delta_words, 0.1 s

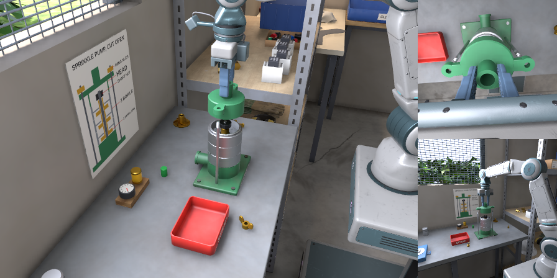R 45 370 761, 0 100 0, 31 0 95, 30. Base. Camera 629, 0 56 83, 100 -1 0

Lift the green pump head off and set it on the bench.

R left 9 up 32 away 27 close 10 B500500500
